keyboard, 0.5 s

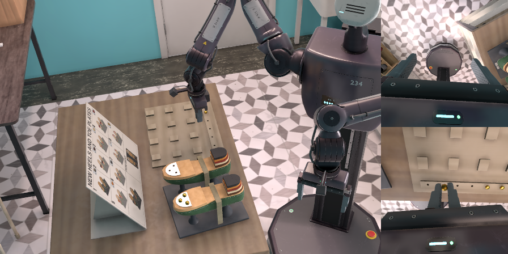R -72 1295 1473, 0 100 0, -27 0 96, 12. L 276 1133 904, 0 100 0, -90 0 43, 110. Base. Camera 2241, -5 67 74, 100 8 0

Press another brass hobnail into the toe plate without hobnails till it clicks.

R> a32 r40 s106 x12
